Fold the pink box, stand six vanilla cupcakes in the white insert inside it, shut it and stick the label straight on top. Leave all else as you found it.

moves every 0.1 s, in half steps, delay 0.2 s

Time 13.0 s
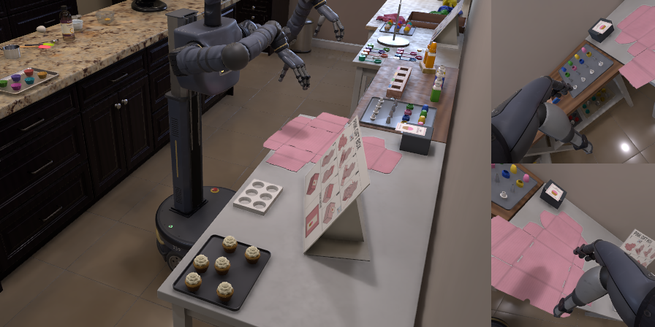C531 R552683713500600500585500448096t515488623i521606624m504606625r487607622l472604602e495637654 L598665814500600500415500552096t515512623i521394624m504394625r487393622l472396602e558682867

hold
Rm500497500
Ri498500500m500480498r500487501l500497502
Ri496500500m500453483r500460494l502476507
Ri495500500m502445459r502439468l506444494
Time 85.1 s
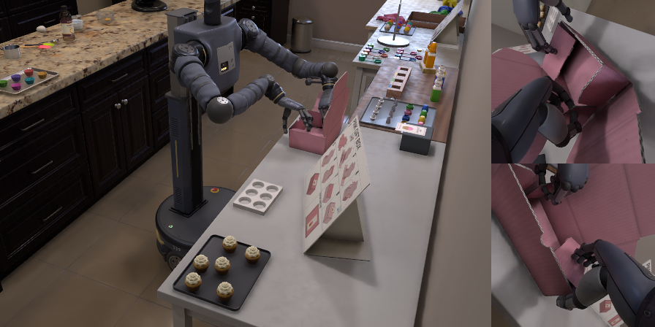C531 R557722688513589456598481492074t515502624i521591625m504591625r488591622l473588609e482683643 L595729719534592481548500588000t518465607i520451607m506455563r489457556l478458550e571707819

R496508485504482512500e471482479
R497508482505478514500e466482478
R497510482507478515500
R497512482507476515500m501499501
R498512484507476515500
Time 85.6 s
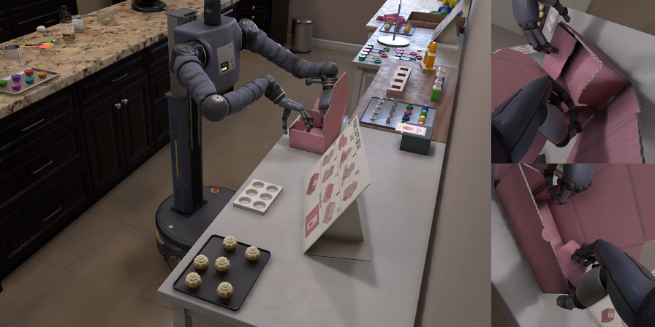C531 R556722686513591460599488505073t515503624i521591625m503591625r488591622l473588609e477679639 L595729719534592481548500588000t518465607i520451607m506455563r489457556l478458550e571707819

R502510483503474513500
R507508482499470508500m501498501
R508508481497468502500m501498501
R510508480497468502500
R510506480495466504500
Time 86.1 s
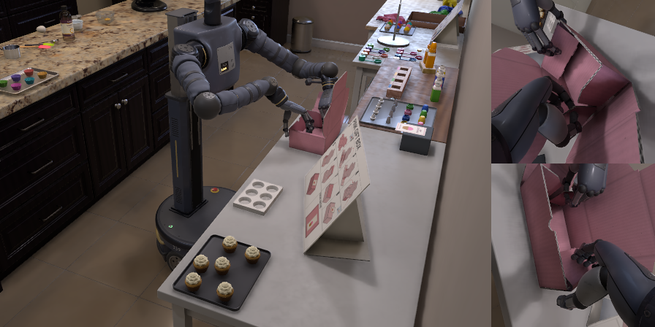C531 R557723684515592463596496528073t515503624i521591625m504591626r488591622l473588609e471676636 L595729719534592481548500588000t518465607i520451607m506455563r489457556l478458550e571707819

R509504483497466502500
R509504483497468502500
R509504483497468502500t500503500i500496500m499500500r500497500l500499500
R508504484498466501500t500505500i500495500r500496500l500497500e488476494
R507504487498468501500i500499500m499500499r500495500l499498500
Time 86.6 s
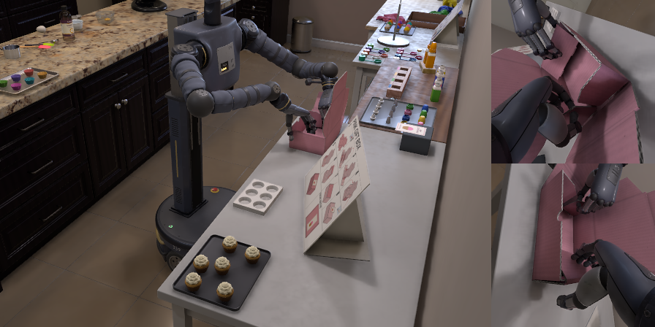C531 R560724680524591466583499556072t515503624i521590625m505590626r488591622l473588609e466673634 L595729719534592481548500588000t518465607i520451607m506455563r489457556l478458550e571707819

R507502490497478500500t500505500r500495500l499501499
R506502495499488498500t500504500i500501500r500495500l499503498
R506502498500494497500t500504500m500501500r500495500l499504498
R504504499499494496500t500504500r500495500l499508498
R504504499498494497500t499504500r500495500
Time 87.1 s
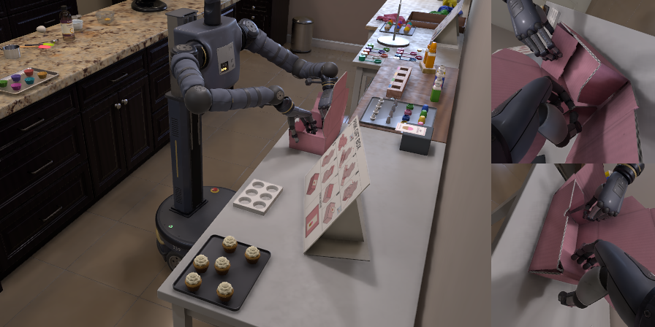C531 R562725679532590471569499573065t516510624i521590625m504590625r488582622l473582611e464669633 L594729719534592481548500588000t518465607i520451607m506455563r489457556l478458550e571707819

R506504501498494497500t499504500r500495500
R506504501499494498500t500504500r500495500
R506506501499494498500t500504500r500495500
R506504501499492496500r500495500
R504506499500492493500t500503500r500500499
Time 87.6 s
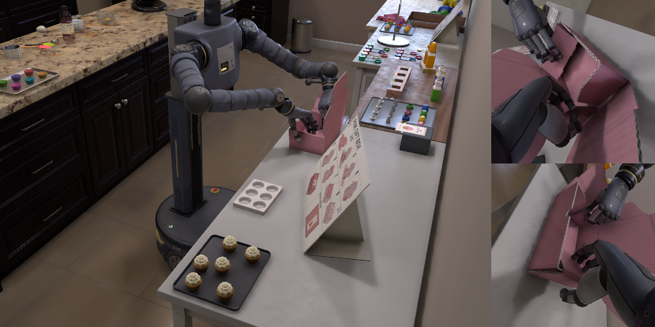C531 R564725679536589472564498577059t515516625i521590625m504591625r488575622l472590609e464670633 L594729719534592481548500588000t518465607i520451607m506455563r489457556l478458550e571707819

R505508496500490493500t500503500r500502500
R505508496500490493500t500503500r500502500
R506510498498490494500t500503500
R506514498495488496500t500503500
R504516499493490498500t500503500
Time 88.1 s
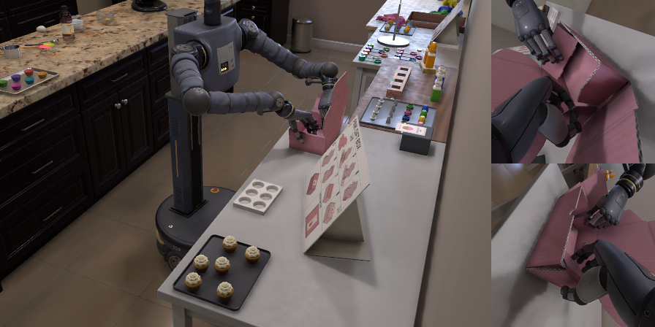C531 R565726679544586475558495582056t515520625i521590625m504591625r488575622l472590609e463671633 L594729719534592481548500588000t518465607i520451607m506455563r489457556l478458550e571707819

R503516498495494496500
R500516497498496497500t500503500
R498514497498498497500 Lt501484492
R498514497498498494500t500503500
R499514496498498494500t500503500
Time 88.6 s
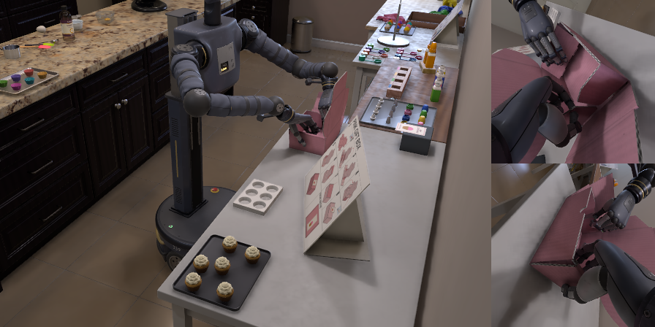C531 R566730678549583474552496586052t515524625i521591625m504591625r487575622l472590609e463672633 L594729719534592481548500588000t518465607i520451607m506455563r489457556l478458550e571707819

R500514493498494497500
R500512493497492500500t500503500
R500512490497490500500
R503510490497490500500t499503500r500499500
R501508492t499503500r500499500
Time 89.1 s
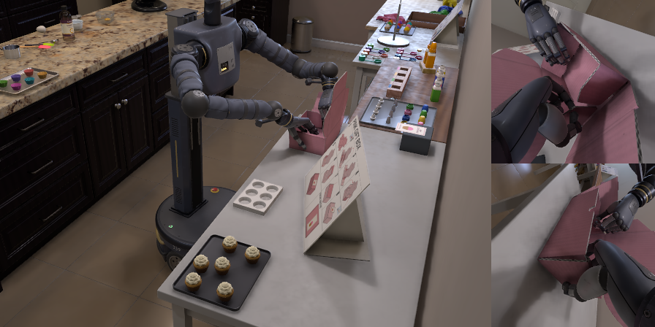C531 R566733677553581476546496589047t516528625i521590625m504591625r487576622l472590609e462673633 L594729719534592481548500588000t518465607i520451607m506455563r489457556l478458550e571707819

R502504496r500499500
Rt500503500
Rr501500500
Rt500502500
Rt500502500
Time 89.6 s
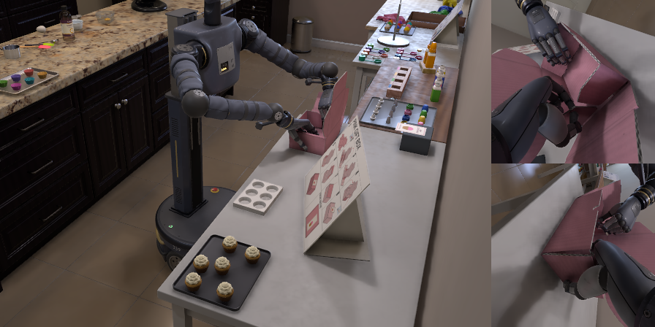C531 R566733676554581476544497590044t515532625i521590625m504591625r487576622l472590609e462673633 L594729719534592481548500588000t518465607i520451607m506455563r489457556l478458550e571707819

Rt500503500
hold
Rt500504498i500496500m500498500r500507500
Rt502517493i500488500m500494500
Rt504529486i499481499m500490499l500499500
Rt504531485i499480499m500491499
Rt503527487i499484498m500492499r500495500l500498500
Rt502527487i500488498m500494499l500498501
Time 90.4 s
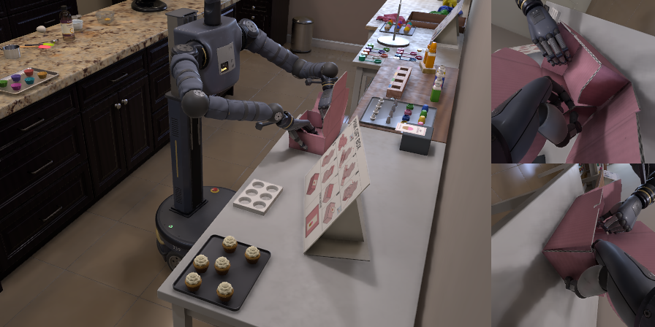C531 R565734676553581476545497589024t517542621i521579625m504583625r488584621l472589609e462673633 L595729719534592481548500588000t518465607i520451607m506455563r489457556l478458550e571707819

Rt502527486i500489498m500494499r500495500l500497501
Rt502528486i500488498r500495499l500498500
Rm500497500r500495499l500501500
Rm500498500r500496500l500501500
Ri500487497r500497500
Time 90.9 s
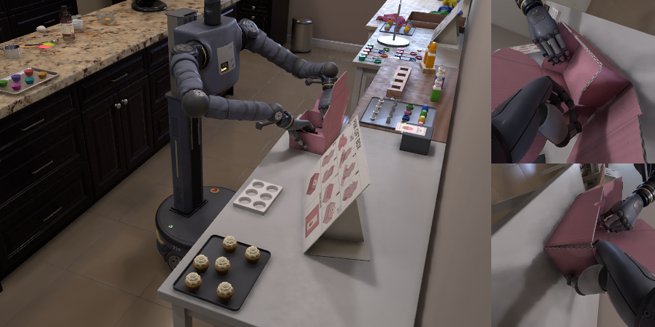C531 R565734675553581475546498589015t516545622i521575625m504575623r488577621l472586610e462672633 L595729719534592481548500588000t518465607i520451607m506455563r489457556l478458550e571707819

Rr500501501l501500500
Rr500503501l500501500
hold
Rt502526486l500501500
Rr500499499
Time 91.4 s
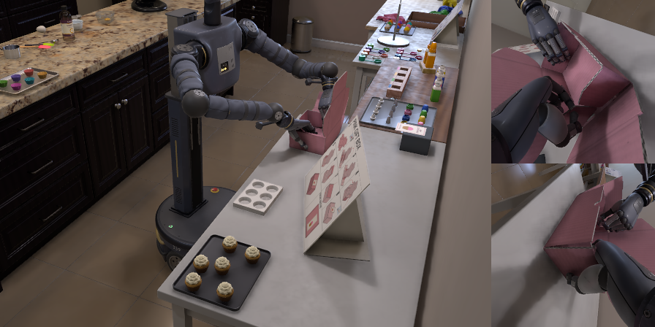C531 R565734675552581474546498589014t516545622i521574625m504574624r488576622l473588610e462672633 L595729719534592481548500588000t518465607i520451607m506455563r489457556l478458550e571707819

hold
Rt501526486
Rr500499500
hold
Rt501525486
Rr500501500
Rr500502500
hold
Rt501525487r500499500
Rm500498499r500497500
hold
Rr500501500
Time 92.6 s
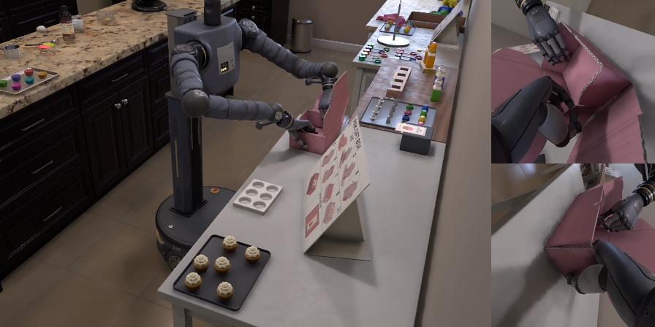C531 R566734675552581474546498589014t516545622i521574625m504574624r488575621l473589609e462672633 L595729719534592481548500588000t518465607i520451607m506455563r489457556l478458550e571707819

Rr500503501
Ri500489498
R502504509t499518491i500492498m501500500r500501500
R500514507t498512494i500496499m500502500
R500524507t498509496i500498499m500503500e504506502
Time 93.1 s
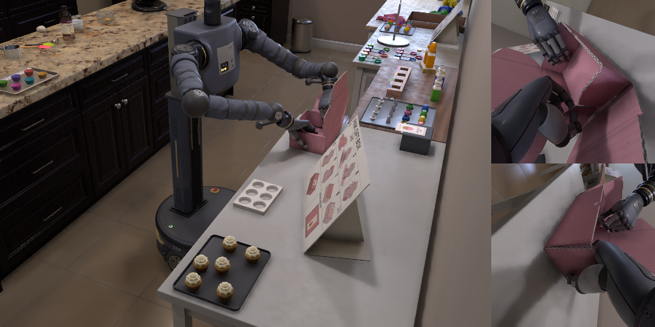C531 R566734675552581474546498589013t516545622i521574625m504574623r488576622l473589609e462672633 L595729719534592481548500588000t518465607i520451607m506455563r489457556l478458550e571707819

R502534506t498508497i500499500m500504501l500501500
R501538504t502511496 Lt500484492
R500538503t503510496i500500501m500503501
R500538500499496498500t503510496i500501500
hold
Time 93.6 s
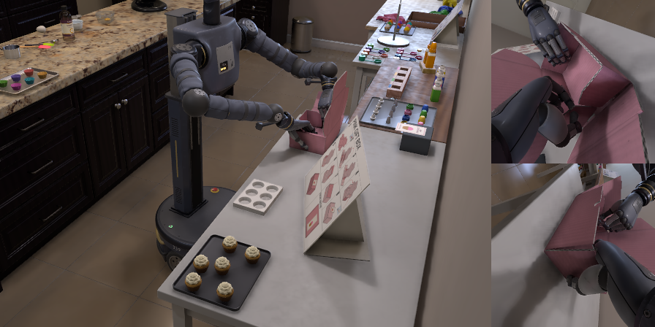C531 R566735676553582477545496589018t513542623i521573625m504578624r488576621l473589609e463672633 L594728719535592481548500588000t518465607i519451607m506455563r489457556l478458550e571707819

Rt503510497i500501500
R502536499t504509497i500501500
hold
hold
R500540497
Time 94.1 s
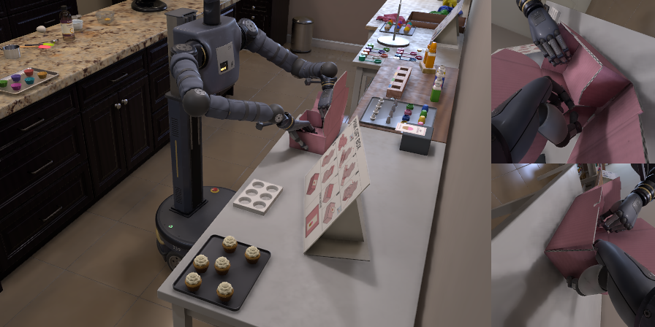C531 R566735677552583478545495589021t513540623i521575625m504579624r488576621l473589609e463672633 L594729719535592481547500588000t518465607i519451607m506455563r489457556l478458550e571707819

R500544497i500501500
R500544497
hold
Rm500501500
R505504496500500500500 L505504496500500500500
Rt504510497
Rt504510497r500499500
hold
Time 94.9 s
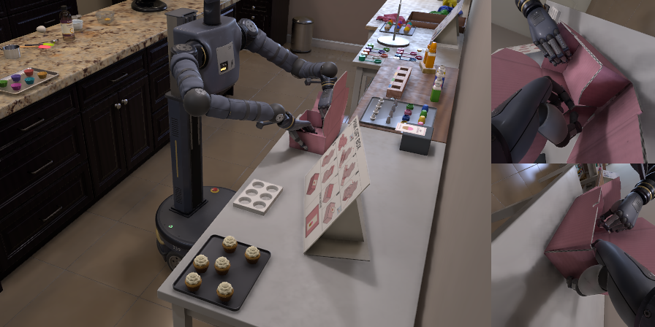C531 R566735676549585479545496589022t514541623i521576625m504580624r488576621l473589609e464672633 L595729719535592481547500588000t518465607i520451607m506455563r489457556l478458550e571707820

hold
hold
Rr500501500
hold
R501512502 Lt499487494i503513489
R500520503499498496500r500499500 L499504498501502502500t498489495i503511490
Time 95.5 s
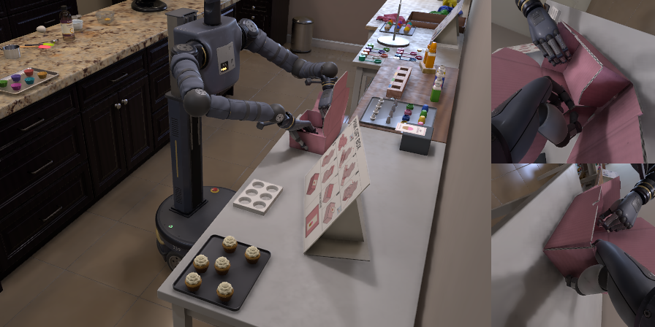C531 R566735676551583478545496589021t515541623i521576625m504580624r488576621l473589609e463672633 L595728719535592481547500588000t518465607i520451607m506455563r489457556l478458550e571707820

R500526503498496494500r500499500 L498506497t498491496i502510491
R500534503496496495500 L499506496501502502500t498492497i502509492
R498542501496496495500r500501500 L499506496t498493497i502509493
R498548501495496494500 L499506496501504502500i501508493
R497550500 Li502507494
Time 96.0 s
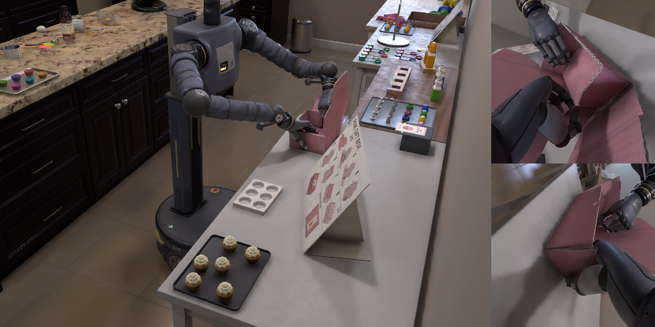C531 R566735676553582478545495589022t515541624i521576625m504580624r488575621l473589609e463672633 L594729719534592481548500588000t518465607i520451607m506455563r489457556l478458550e571707819

Rr500499500 Li501507494
Lt499493497
L504506495
Rr500501500 Li501507495
hold
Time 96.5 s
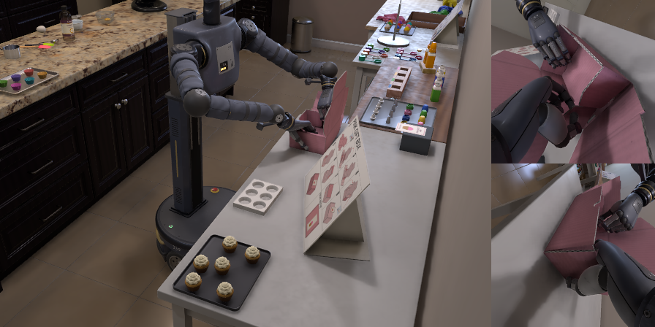C531 R566735677552583479545495589023t513539624i521576625m504580624r488575621l473589609e464673634 L594729719534592481549500587000t517466607i520450607m506455563r489457556l478458550e571707819

R499548496
Rr500499500
hold
hold
Rr500501500
hold
hold
Rr500499500
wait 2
Rr500501500
hold
